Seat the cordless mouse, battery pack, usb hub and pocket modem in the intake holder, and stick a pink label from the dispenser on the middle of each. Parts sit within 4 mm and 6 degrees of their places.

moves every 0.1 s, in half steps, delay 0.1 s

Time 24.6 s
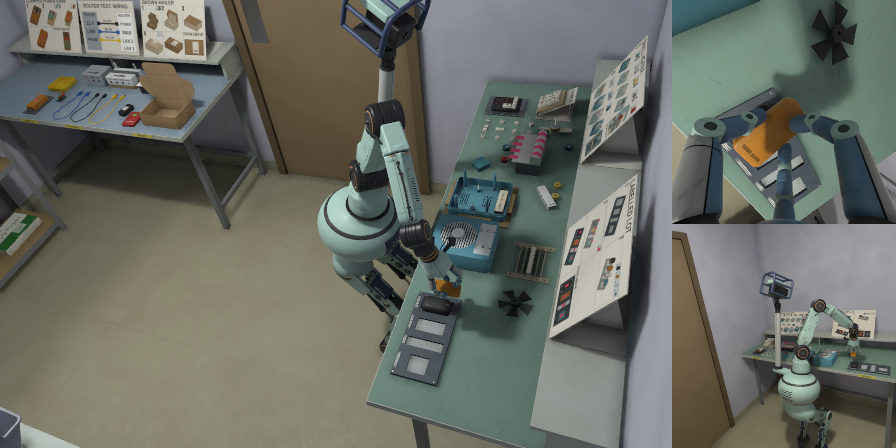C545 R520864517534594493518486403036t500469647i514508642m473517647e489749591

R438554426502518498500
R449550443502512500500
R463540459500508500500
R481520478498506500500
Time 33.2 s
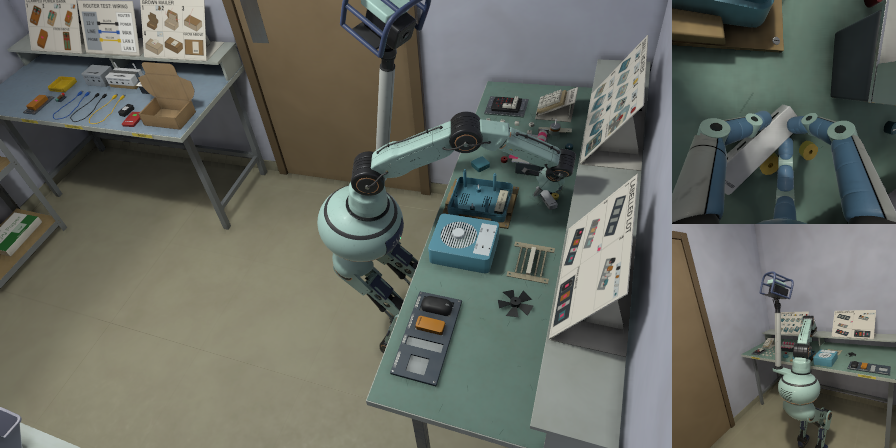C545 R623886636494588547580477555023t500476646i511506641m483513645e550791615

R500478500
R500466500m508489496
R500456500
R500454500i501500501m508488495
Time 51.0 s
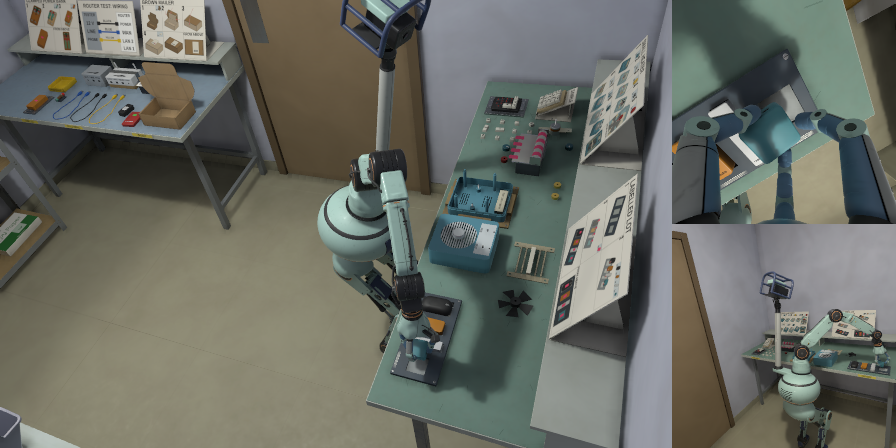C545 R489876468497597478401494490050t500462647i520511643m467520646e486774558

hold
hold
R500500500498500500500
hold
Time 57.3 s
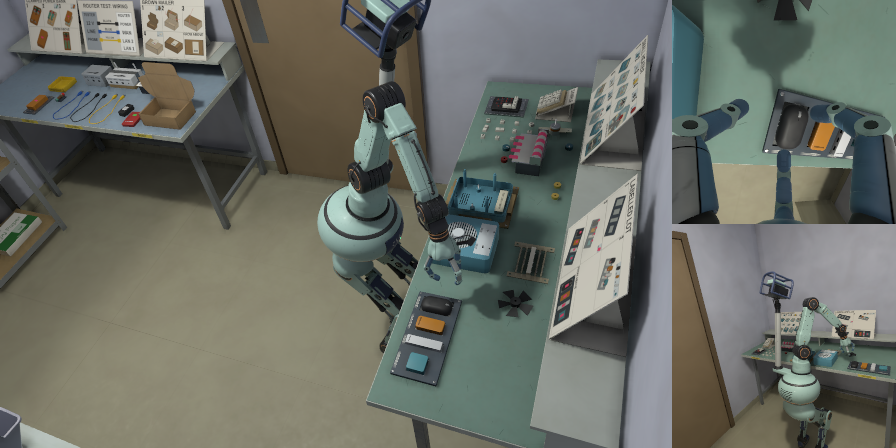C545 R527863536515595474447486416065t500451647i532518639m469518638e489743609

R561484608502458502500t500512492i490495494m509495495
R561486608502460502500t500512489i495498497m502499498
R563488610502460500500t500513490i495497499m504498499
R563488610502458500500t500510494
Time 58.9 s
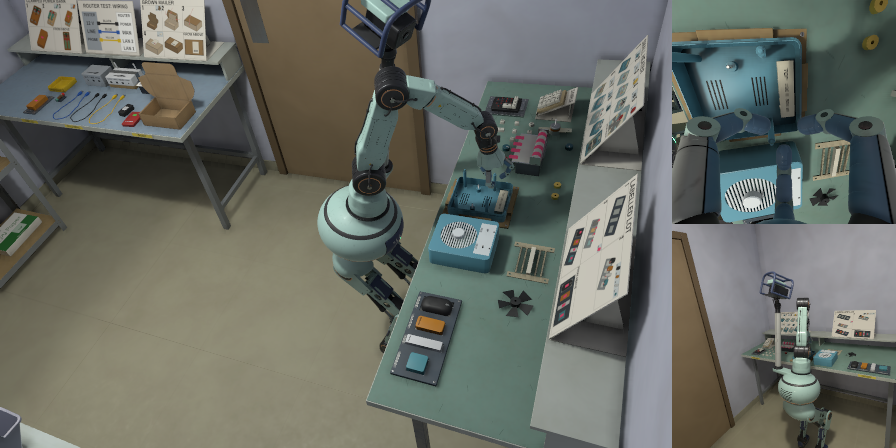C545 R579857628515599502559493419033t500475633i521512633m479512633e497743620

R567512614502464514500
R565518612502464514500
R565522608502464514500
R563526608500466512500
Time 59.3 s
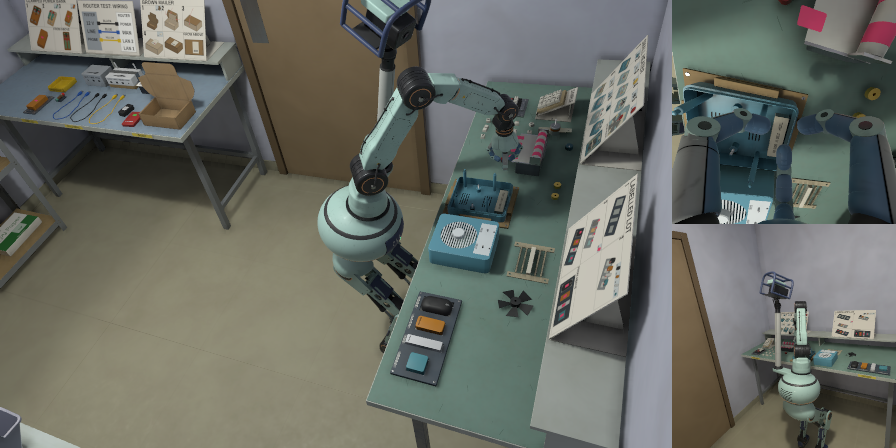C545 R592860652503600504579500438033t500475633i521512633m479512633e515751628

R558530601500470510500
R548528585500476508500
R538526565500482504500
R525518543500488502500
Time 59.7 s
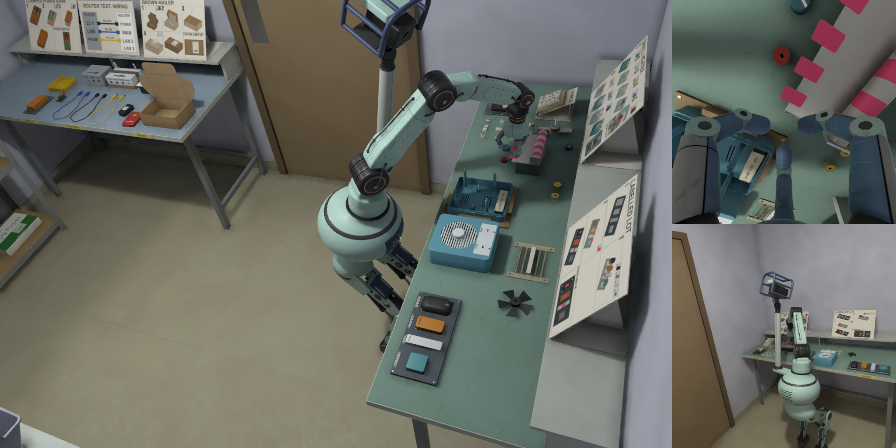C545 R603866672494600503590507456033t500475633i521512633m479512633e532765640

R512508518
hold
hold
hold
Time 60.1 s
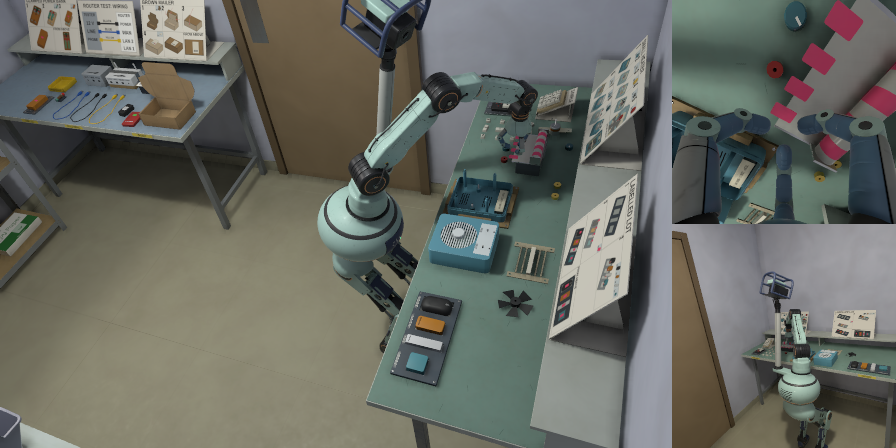C545 R605867676493600503591507459033t500475633i521512633m479512633e536770644

R498514502
R496528502
R496538502
R498538502
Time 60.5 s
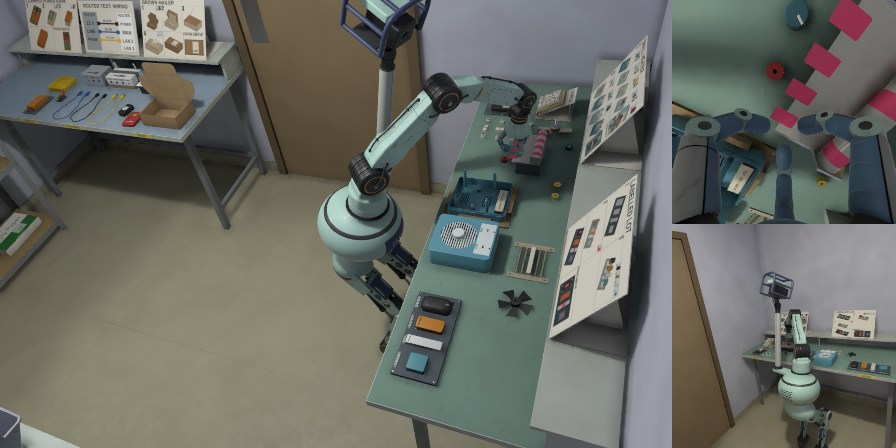C545 R605873676493600503591507459033t500475633i521512633m479512633e537771644

R498532502
R500522500t500505500i495497500m505497500
R500512500
R500508500
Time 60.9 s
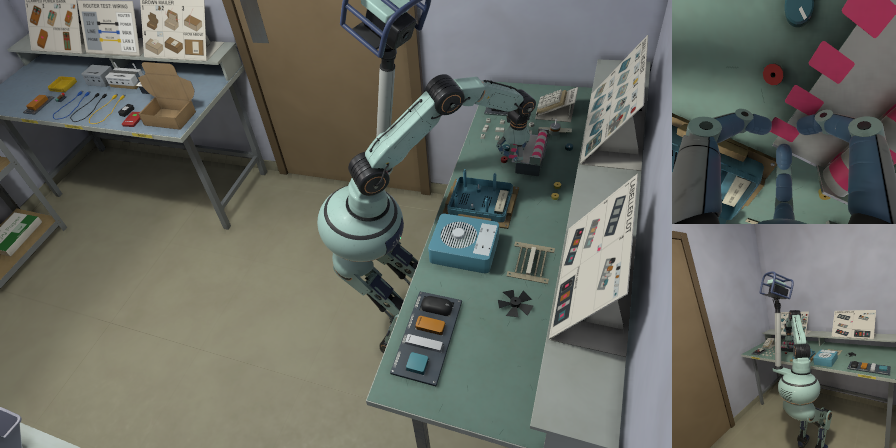C545 R605878676493600503591507459028t500478633i519511633m481511633e538773645

Rt500500499i499499499m501499499
Rt500501498i497498498m504498498
hold
hold
R498498502t500501500
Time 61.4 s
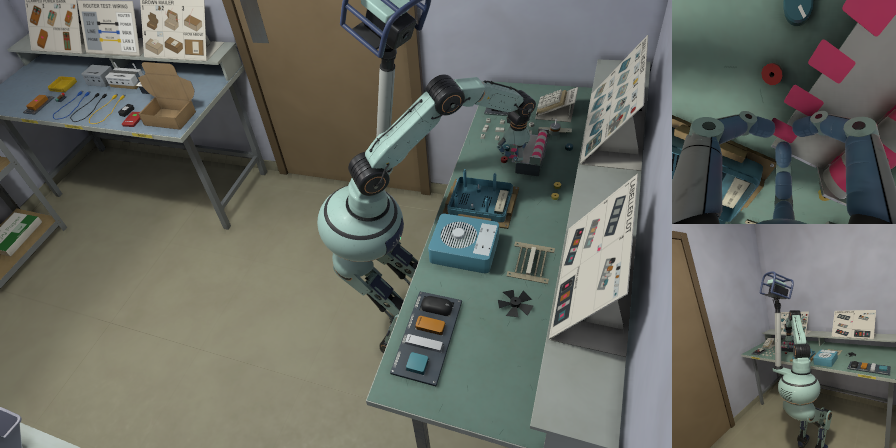C545 R605878676494600503591507459022t500481631i517509632m483509632e539773645

R498492500
R500482500
R500474500
R500472500
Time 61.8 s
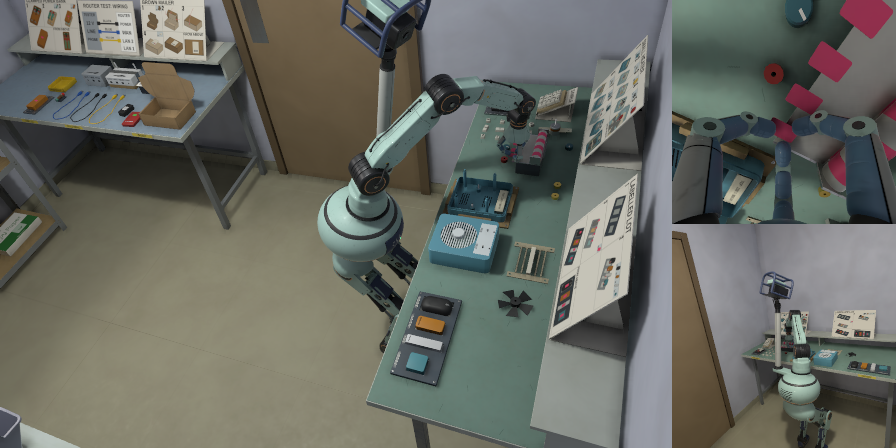C545 R605875676494600503591507459022t500482631i517508632m484508632e537772644

R500472500
R502482500
hold
hold
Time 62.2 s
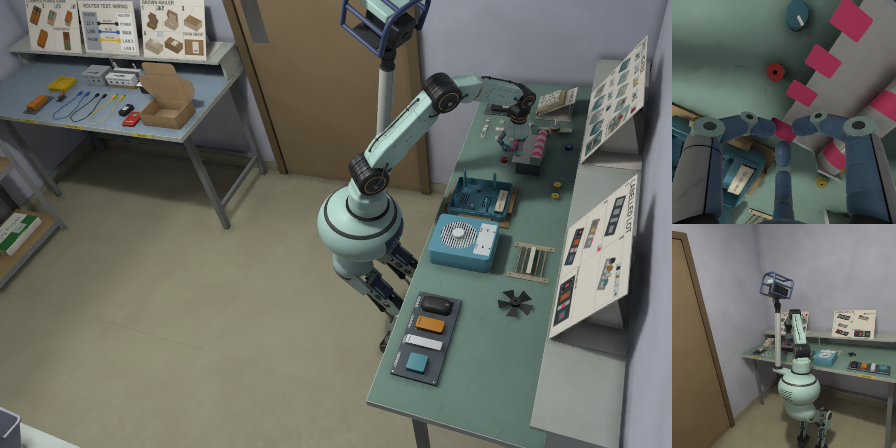C545 R605871676494600503591507459022t500482631i517508632m484508632e536770644

hold
R486490480500500498500
R471478457502500496500
R458470435502500492500
R450468419500500488500
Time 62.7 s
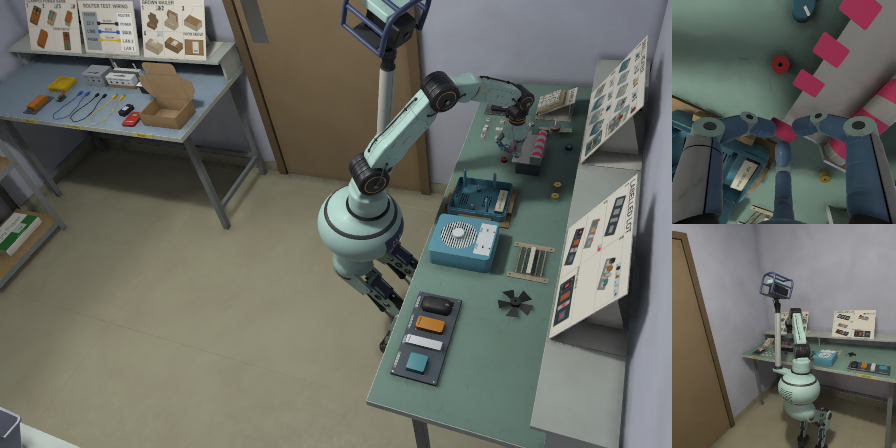C545 R602869672495600503591506459022t500482631i517508632m484508632e533766641

R442468407500500486500
R436472400500500486500
R434478396498500484500
R434482396496500484500
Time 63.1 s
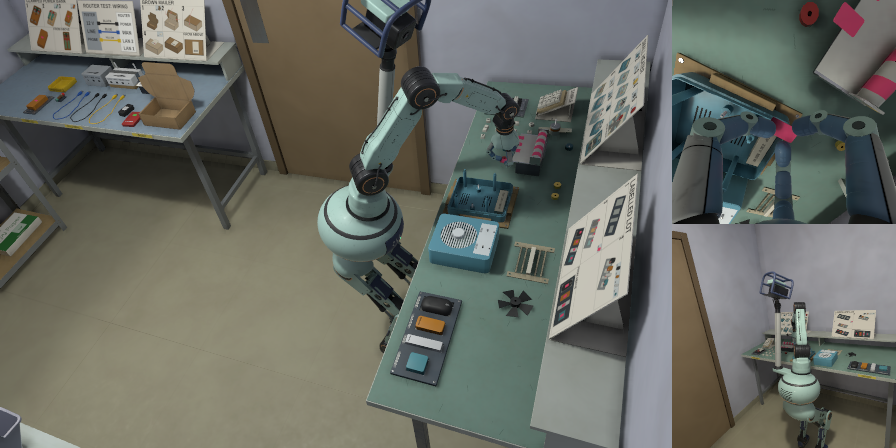C545 R590862652506600504591496459022t500482631i517508632m484508632e516752629

R434486396494500486500
R433490394492500488500
R435494392490500490500
R435498394490500494500
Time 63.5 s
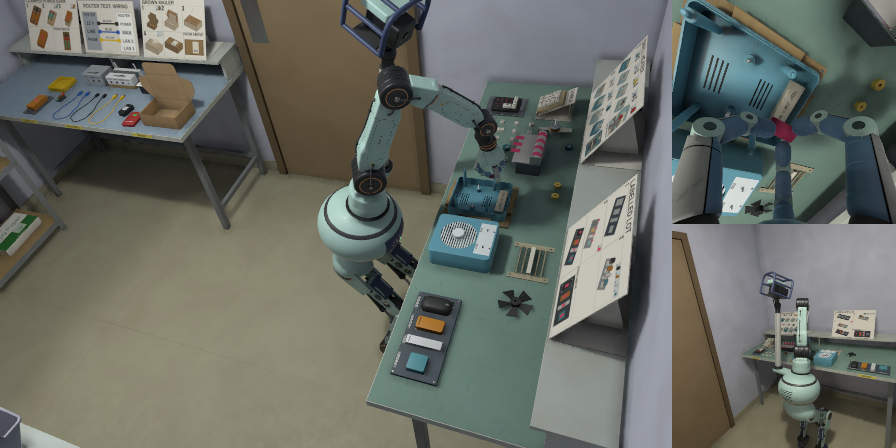C545 R574859626519598501590483460022t500482631i517508632m484508632e493742620

R435500394490500498500
R435502392490500502500
R439506394492500504500
R437508394492500508500
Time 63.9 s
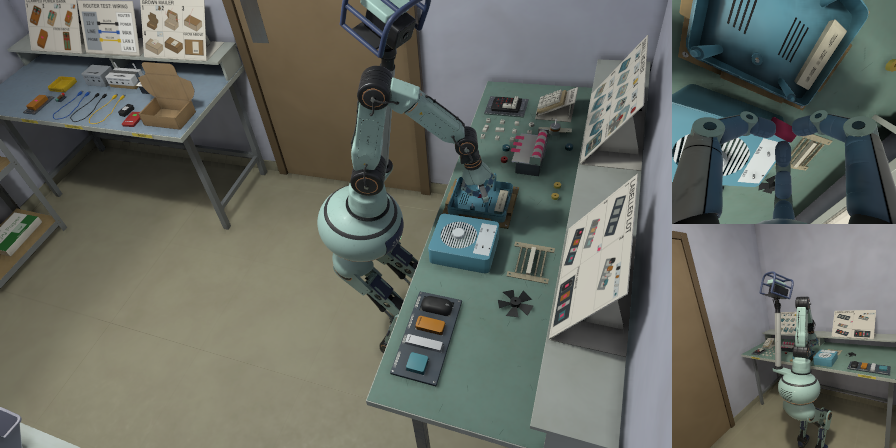C545 R560859603521598495590479461022t500482631i517508632m484508632e482740620

R439510394494500510500
R439512394496500514500
R437514390498500516500
R439516392500500516500
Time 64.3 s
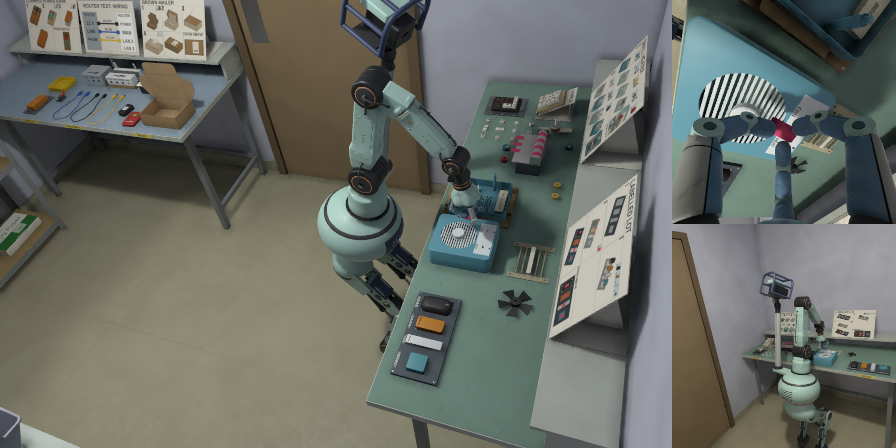C545 R548861583516599493591483462022t500482631i517508632m484508632e483740620

R439520392502500516500
R439522392502500516500
R439524392504500514500
R439528392506500514500
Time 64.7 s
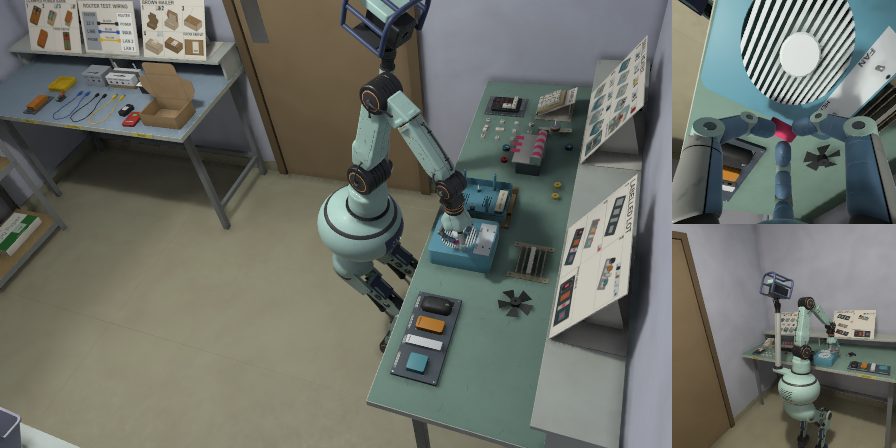C545 R534865560506600495592493462022t500482631i517508632m484508632e489743612

R441532393506500512500
R441534393506500510500
R442536399506500508500
R446538409504500506500
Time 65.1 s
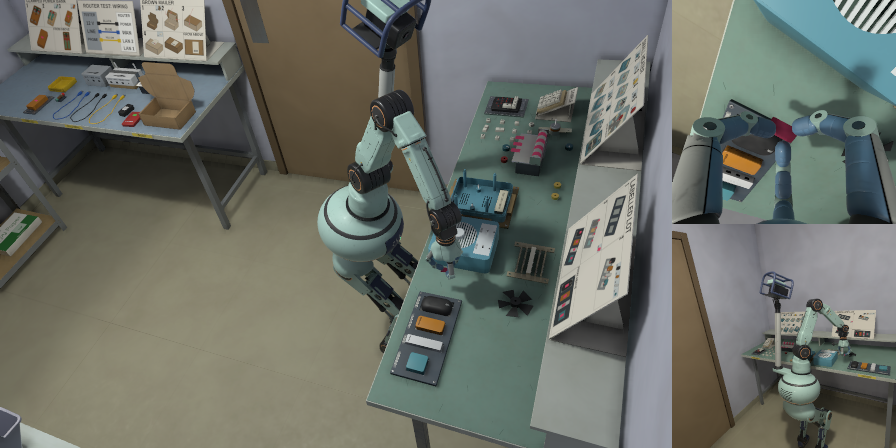C545 R521871538498600500593502462022t500482631i517508632m484508632e495749596

R458532427502500504500
R469526445
R485516470
hold
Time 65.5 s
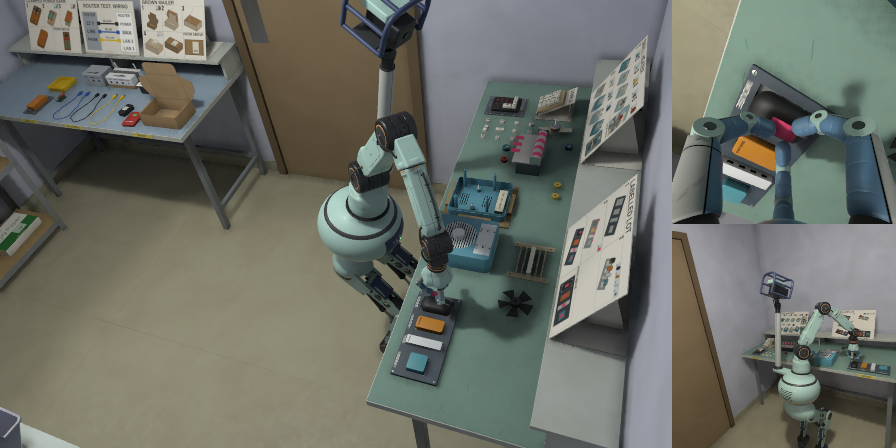C545 R511878521495600503593506463022t500482631i517508632m484508632e496757581

R500500498
R500500500500500502500
hold
hold
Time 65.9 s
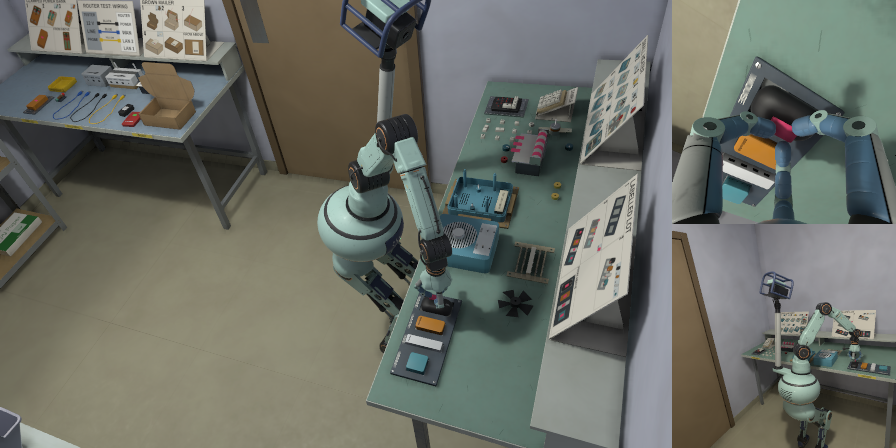C545 R510878520494600503593506463022t500482631i517508632m484508632e496757581

R502510500
R502518498
R502522498
R502520500
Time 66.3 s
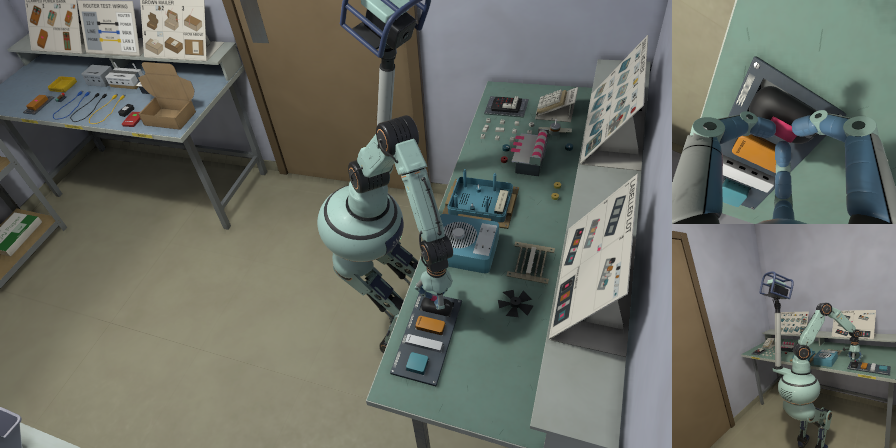C545 R511880520494600503593506463022t500482631i517508632m484508632e497758580

R500516500
R500510500
R500506500t500498500i498500499m501500499
Rt500496501i501502500m498502500
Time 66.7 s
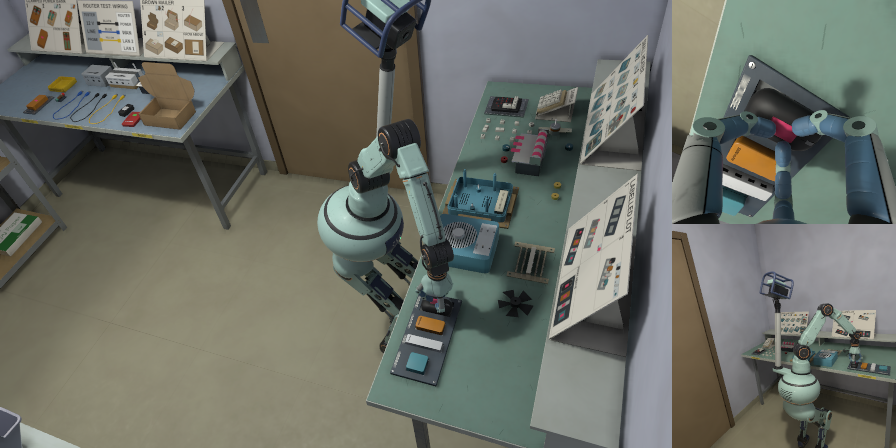C545 R511884520494600503593506463022t500482631i517508632m484508632e497760578

Rt500495501i504504500m496504500
Rt500496501i504504501m495504501
hold
Rm497502501
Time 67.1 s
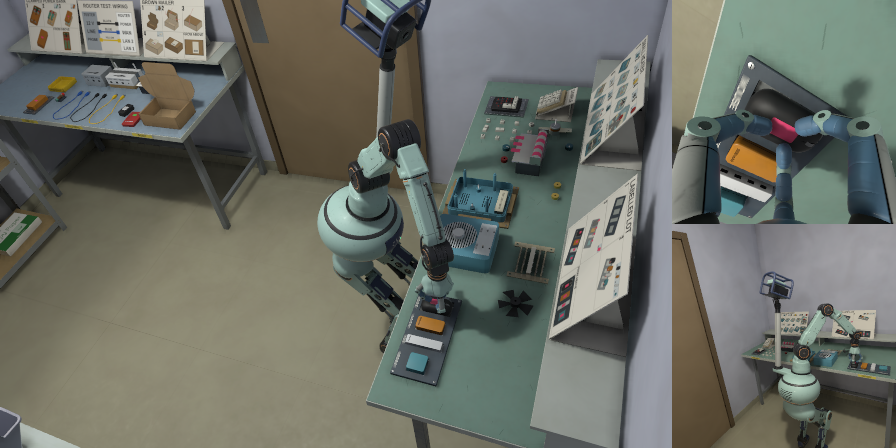C545 R511884520494600503593506463030t500477632i520511632m481511632e497760578

hold
R500496498498500498500m498501501
R504488498496500494500
R516484494493500478500
R530484491485500462500m501500500
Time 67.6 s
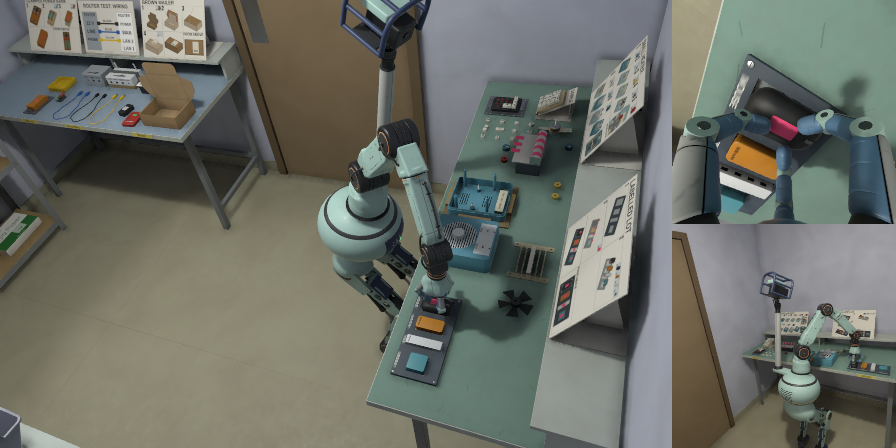C545 R512882520498600501593502463034t500476632i521512633m478513633e496758579

R536484487481500452500
R536486485479502449500
R526494485483502460500
R516504490489500474500
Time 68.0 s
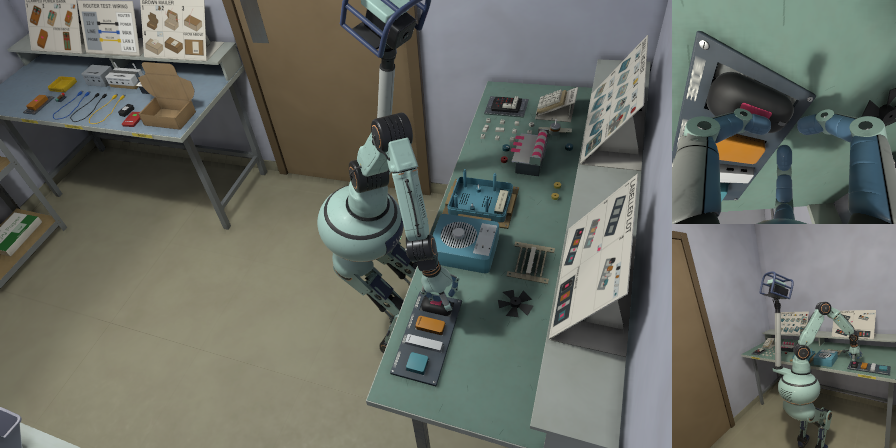C545 R519879517528595489588470464033t500476632i521513633m479513633e492755582

R508512496494500486500
R502514498
R500510500
hold
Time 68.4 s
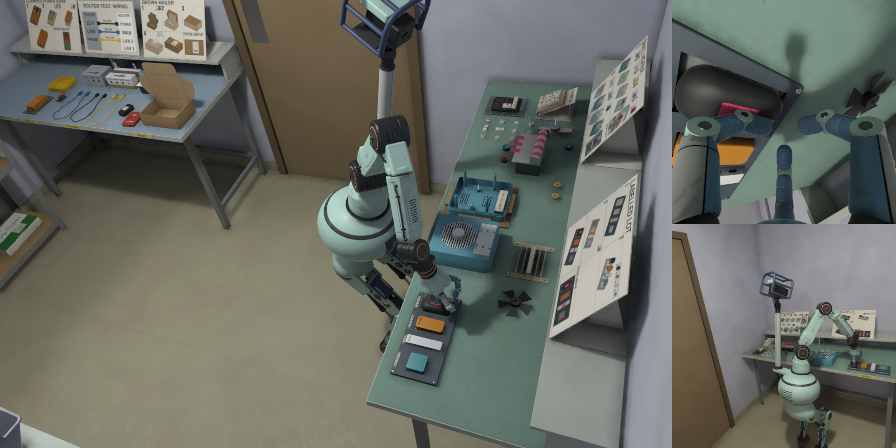C545 R522880516539591484584458465032t500477631i521513633m479513633e491756580

Rt500497502
Rt500496503
Rt500495503
R502498500
R504488502t500494503
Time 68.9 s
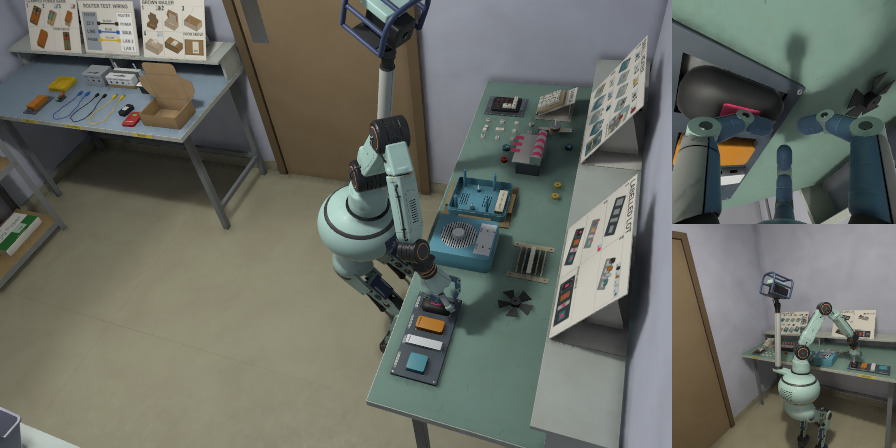C545 R521881516538591484584459465032t500478631i521513633m479513633e491756580

R514480520500500500500
R523472543500500504500t500501500
R534466563500500508500t500502499
R540462577500502510500t500503499
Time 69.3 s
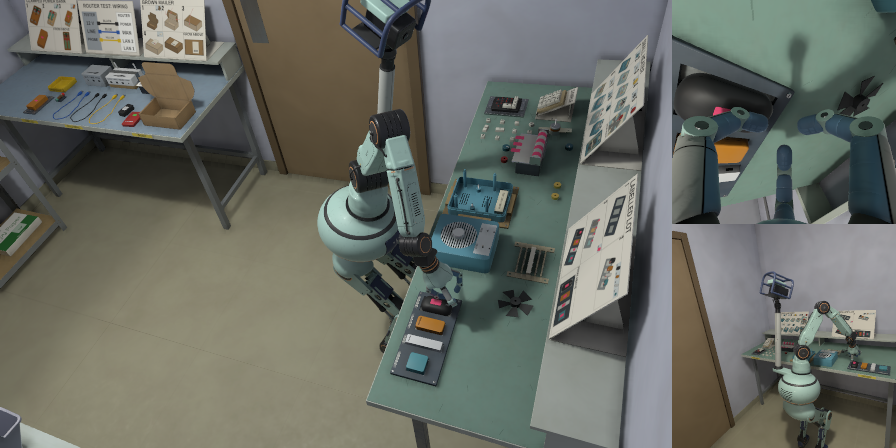C545 R525876522536592484585460465035t500473634i521513633m479513633e492751589

R546462589502502510500
R548466593502500510500t500501499
R550470593502500510500
R548474591502500508500
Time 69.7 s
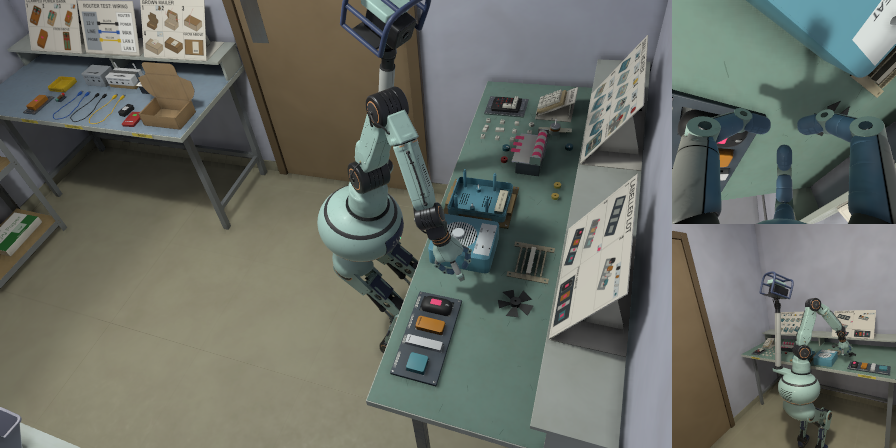C545 R534869539530594484587466464033t500476633i521513633m479513633e491745603

R548478593502500506500
R550480593504500506500
R552484597
R554486599504500500500
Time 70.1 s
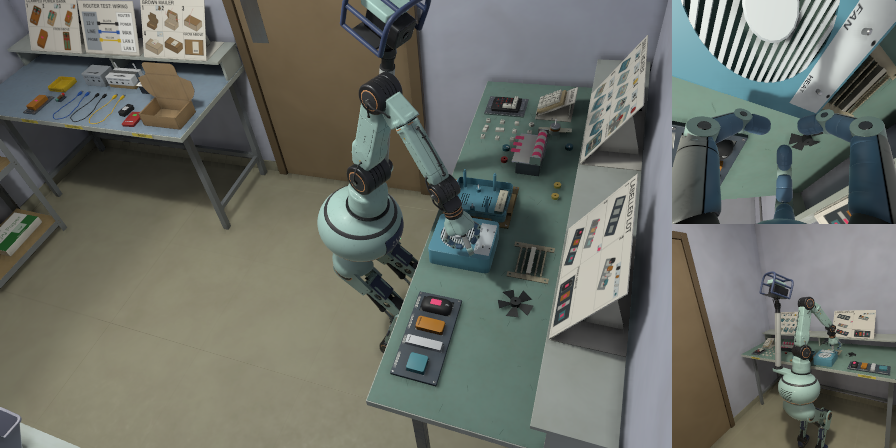C545 R545863562524596484589472464033t500476632i521513633m479513633e487741616

R554486603506500498500
R553488605508500496500
R555492607508500496500
R557494609508500496500
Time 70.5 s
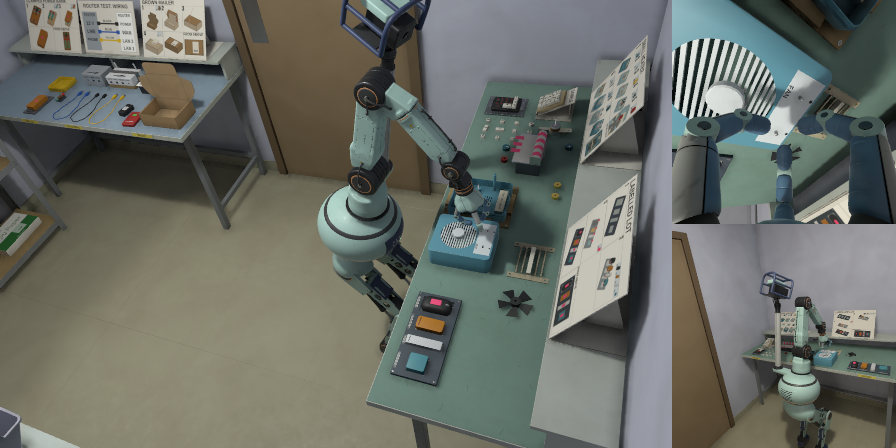C545 R557860584526596487588471462033t500476632i521513633m479513633e484740619

R559496609510498496500
R559498613512498498500
R559500613512500500500
R561500614510500502500
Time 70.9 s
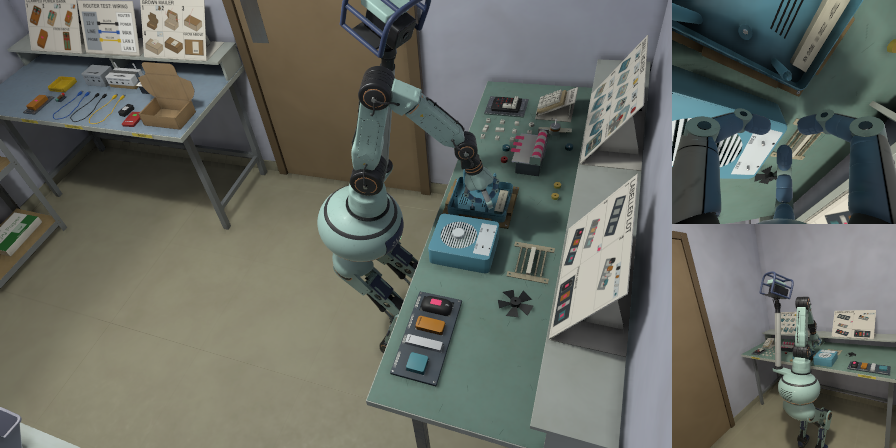C545 R568859605527596492588472461033t500476632i521513633m479513633e487741619

R561502614510498506500
R561504614510498510500
R561508614510500512500
R561510616508500514500
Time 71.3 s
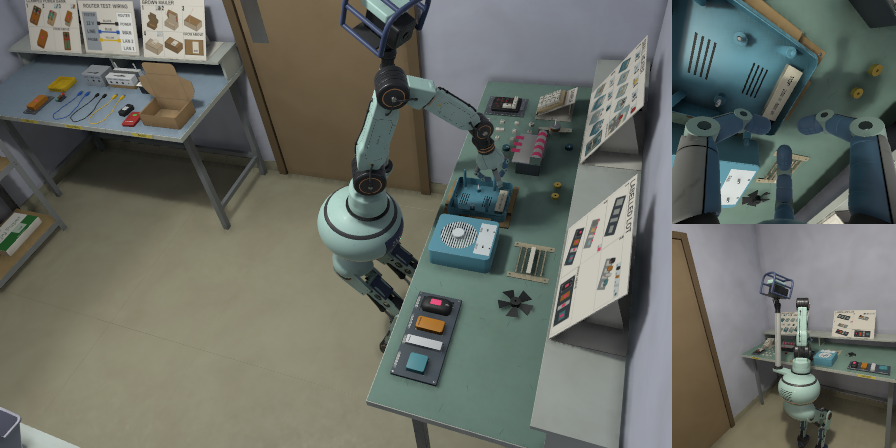C545 R582860633521598498589480460033t500476632i521513633m479513633e503746623

R561510612506500518500
R561512612506500520500
R559516611506500518500
R559518609504500518500
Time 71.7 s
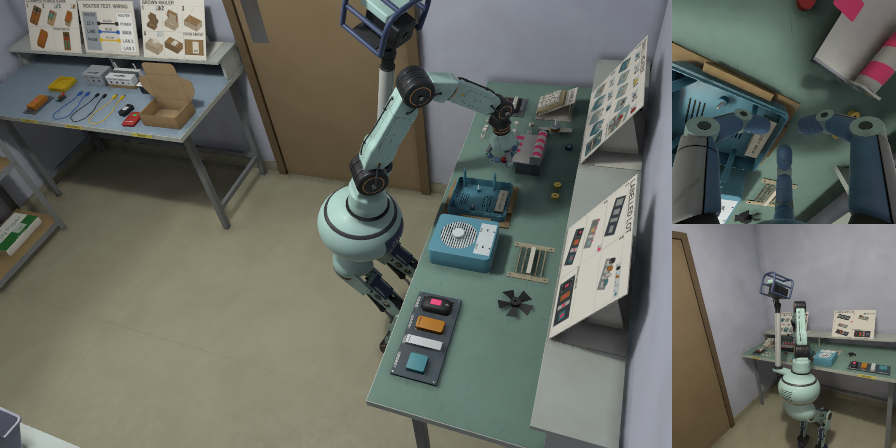C545 R593862655509600501591492459033t500476632i521513633m479513633e517753631

R557518605504500516500
R552520595502500514500
R540518577502500510500
R529514557502500506500
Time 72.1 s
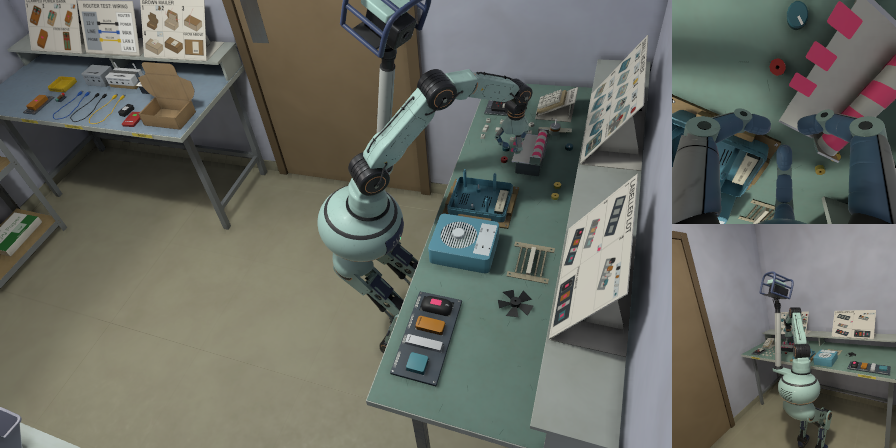C545 R606866680495600502591505459033t500476632i521513633m479513633e536771647

R515508530
hold
hold
hold
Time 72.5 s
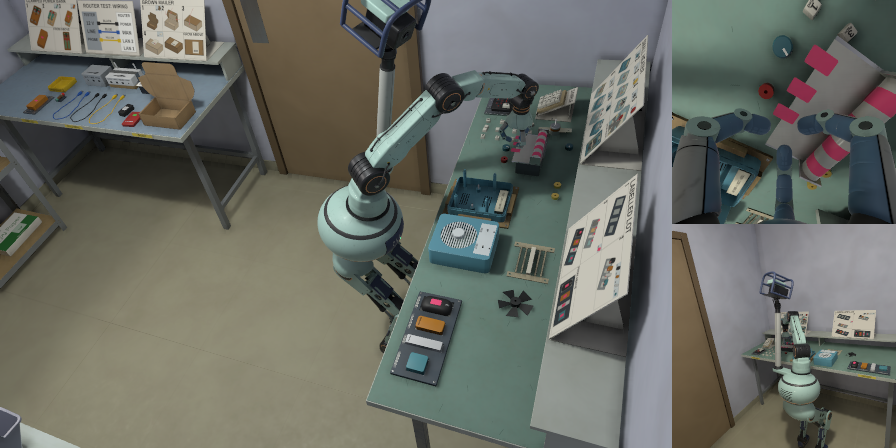C545 R609868685494600502591507459033t500476632i521513633m479513633e539774649

R502514500
R502528500
R502538500
R500538500
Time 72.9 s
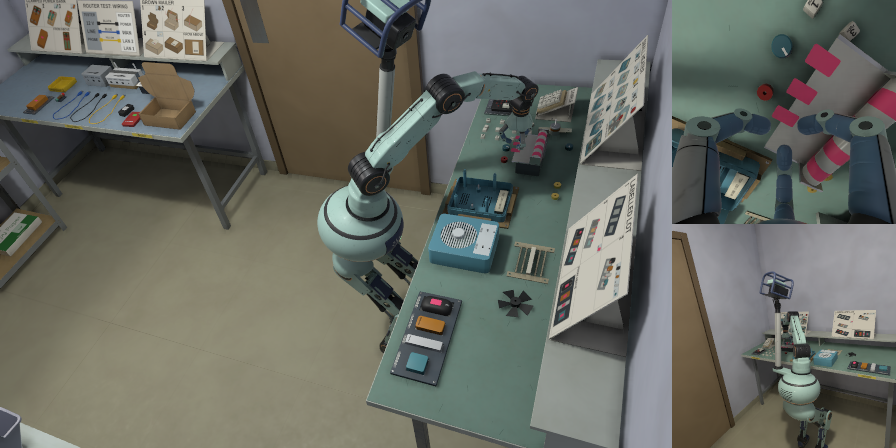C545 R609870685494600502591507459033t500476632i521513633m479513633e539776649

R500532500
R500522500502500500500t500505500i496497500m504497500
R500514500
R500508500i496497500m504497500
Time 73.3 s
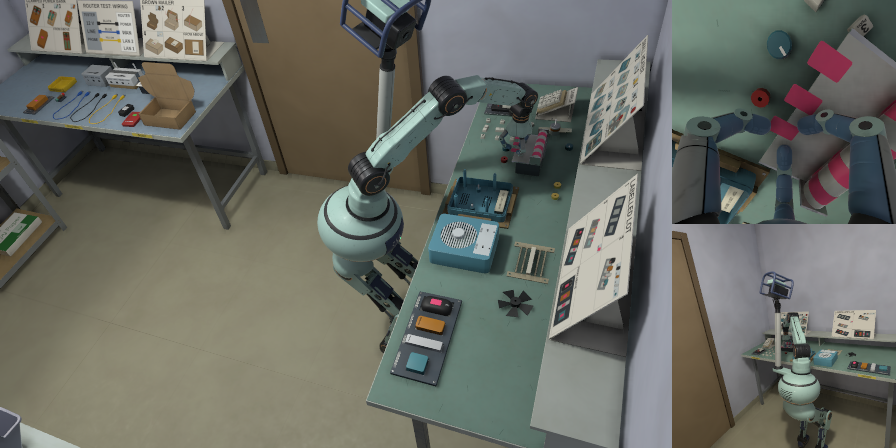C545 R609877685494600503591507459031t500477632i520512633m480512633e541778650

Rt500499500i499499500m501499500
Rt500501499i497498498m503498498
Ri497498498m503498498
Rt500502499m504498498
hold
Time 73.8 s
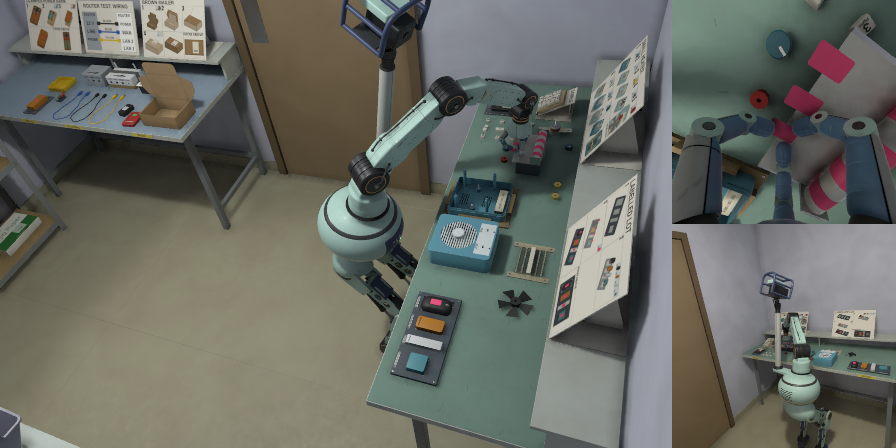C545 R609878685494600503591507459023t500481632i517509632m483509632e541778650

Ri496499499
R500500500
R500496500
R500488500
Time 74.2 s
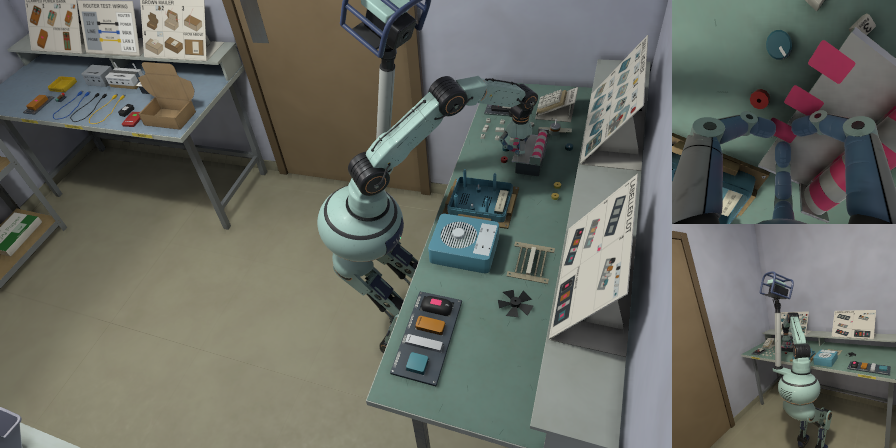C545 R609878685494600503591507459021t500481631i517508632m483508632e541778650

R500478500
R500472500
R500470500
R500476500
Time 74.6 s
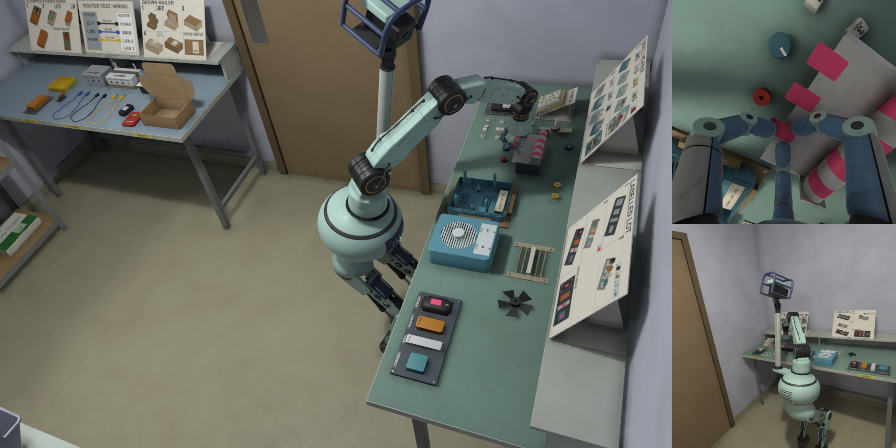C545 R609874685494600503591507459021t500482631i517508632m483508632e540777649

R500488500
hold
hold
hold
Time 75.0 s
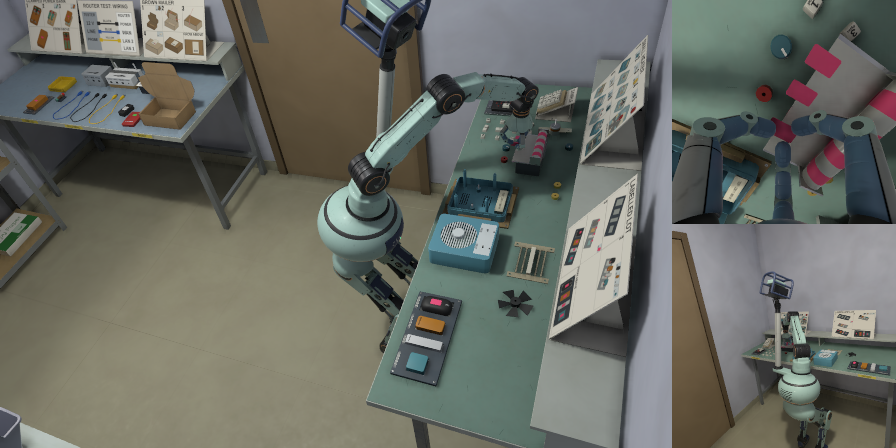C545 R609871685494600503591507459021t500482631i517508632m483508632e539776649

R486492480500500498500
R473482455500500496500
R460472433500500494500
R452470417500500492500
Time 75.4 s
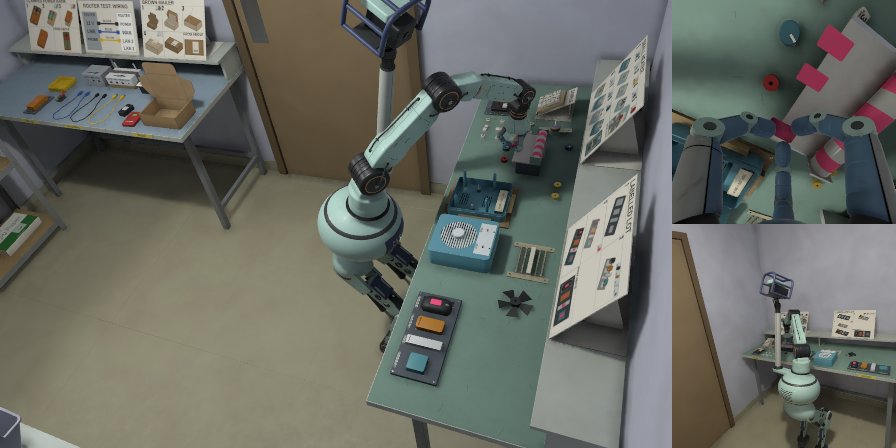C545 R605868679496600503591505459021t500482631i517508632m483508632e536771646

R444470405500500488500
R438472398500500486500
R435478394500500486500
R435484392498500486500
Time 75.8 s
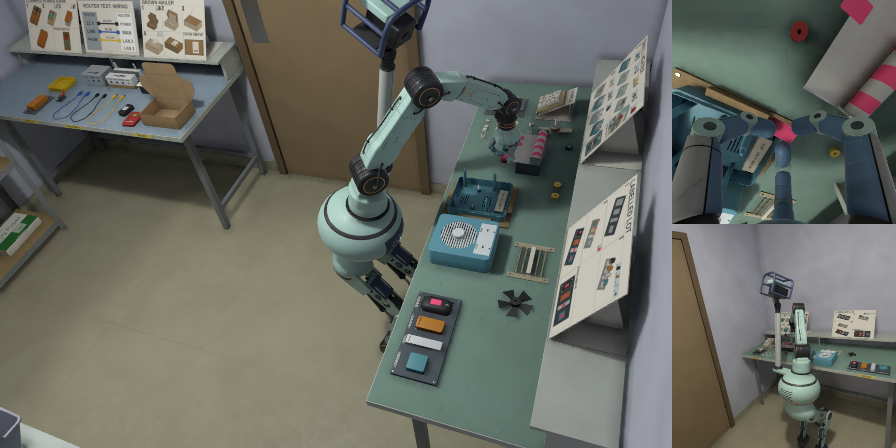C545 R593862658506600504591496459021t500482631i517508632m483508632e521756633

R437488392496498488500
R437490392494498488500
R437492392492500490500
R437494392492502492500
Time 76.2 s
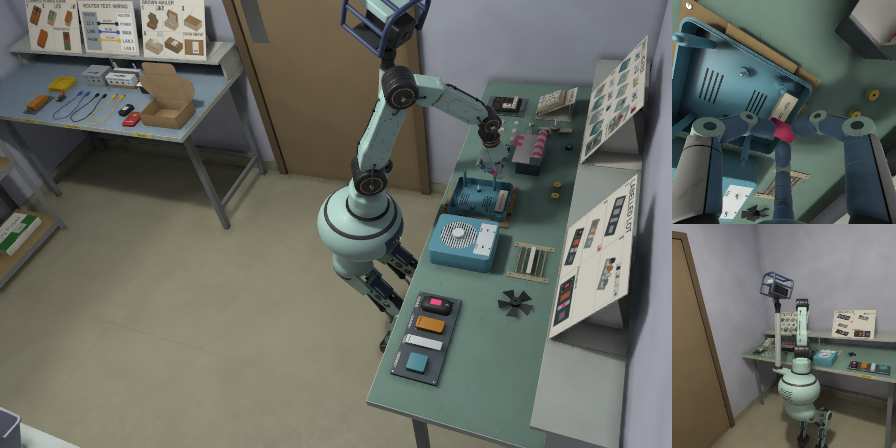C545 R579860634516599502591486460021t500482631i517508632m483508632e503746623

R437498392492502496500
R437502392490500498500
R439502392490500500500
R439504392492500502500
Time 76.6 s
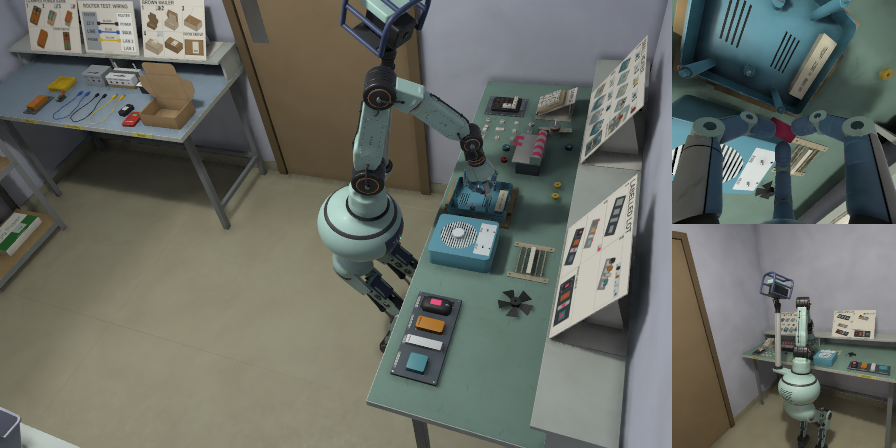C545 R565859611520598497590480461021t500482631i517508632m483508632e488741620

R439506390492500506500
R439508390492502508500
R441510391492502510500
R441512391494500512500
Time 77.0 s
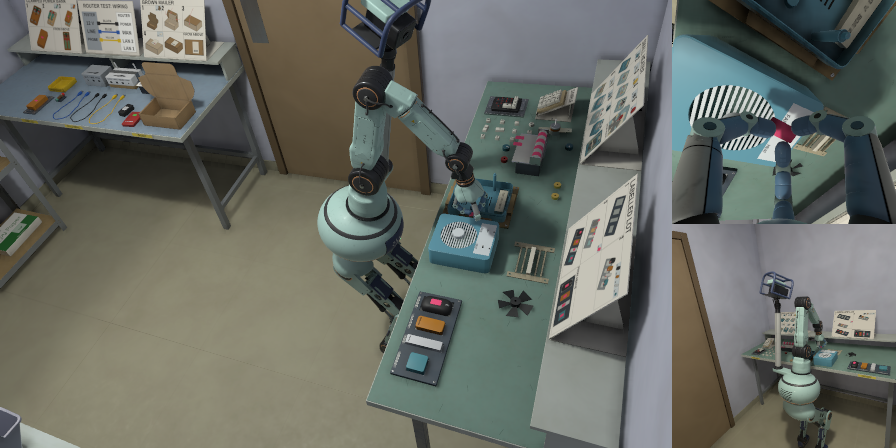C545 R552861587518598493590481461021t500482631i517508632m483508632e483740620

R439512390498500512500
R441514391500500512500
R441516389500500514500
R441518387500500514500
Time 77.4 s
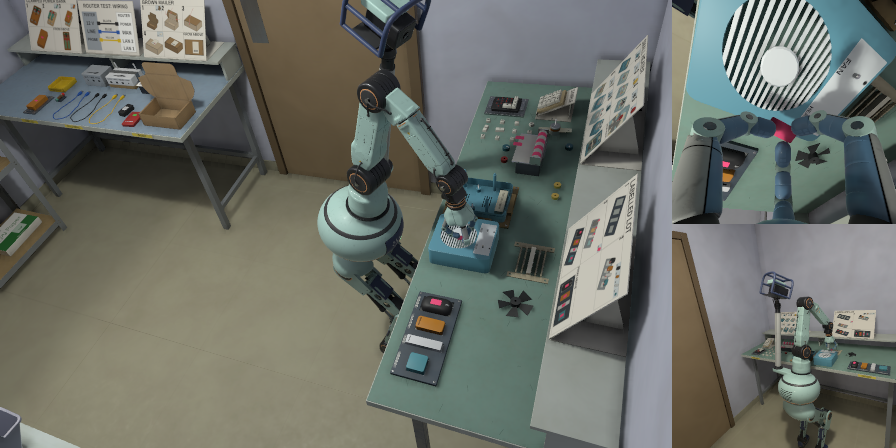C545 R539863564510599492592488462021t500482631i517508632m483508632e487741616

R441520391502502514500
R439524388504502512500
R439526386506500510500
R441528389506500510500
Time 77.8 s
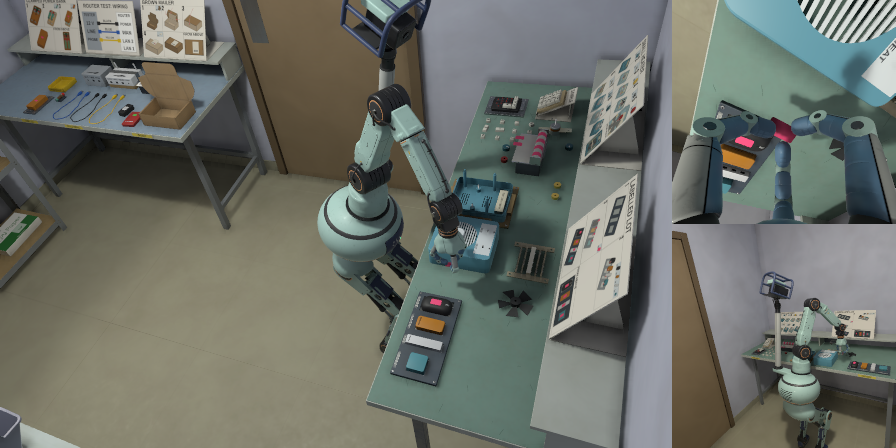C545 R525868540502600495592496461021t500482631i517508632m483508632e493746603

R441530391506500510500
R441532393506500508500
R442534397504500506500
R450534405504500504500
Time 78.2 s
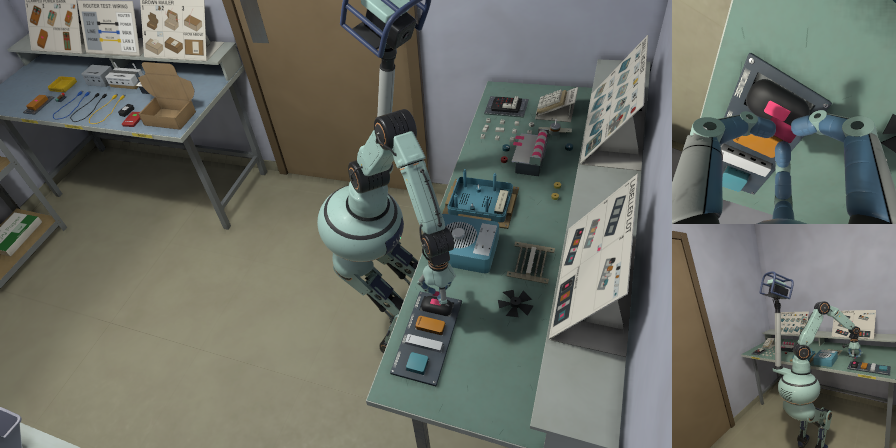C545 R510875515496600501592504461021t500482631i517508632m483508632e495757580

R460530421
R469524443500500502500
R483514470
hold
